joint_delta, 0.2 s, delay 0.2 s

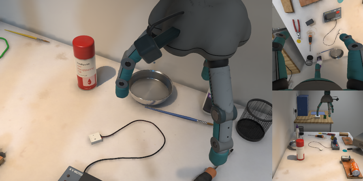R joints -34 2 11 92 0 75 -56, 475 222 319, 0 0 -100, 0 100 0, 175, tips 0 -109 176, 79 46 183, -79 46 183. Camera 299 -16 601, 28 67 -69, 94 -33 6

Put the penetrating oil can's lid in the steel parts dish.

R500500500500500500500465t500508502i477486503m519489503
